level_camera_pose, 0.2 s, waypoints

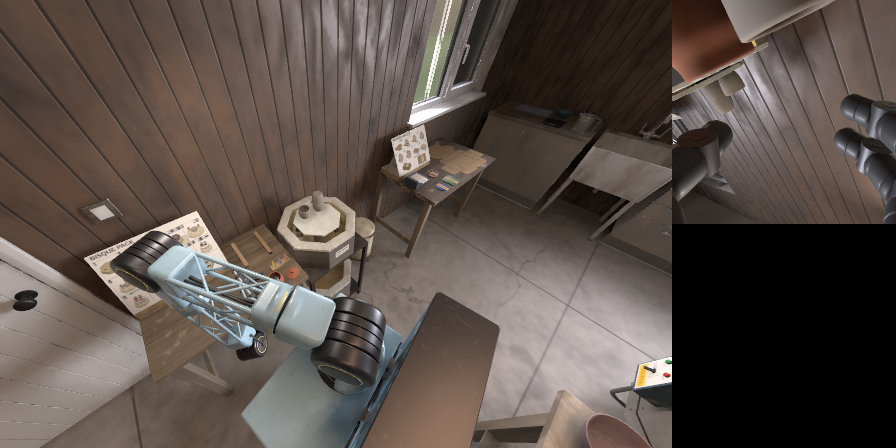R -325 891 520, -8 1 100, -89 -46 -7, 85, tips 0 -55 176, 30 54 178, 0 53 178, -30 123 158. Base. Head -52 46. Camera 1032, 0 72 69, 100 0 0
R419723380492501600411454493085t500500500i500500500m500500500r500500500 B500500500 E500500

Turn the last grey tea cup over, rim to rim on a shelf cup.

R415725372494500600405470495086m500501500r500502498
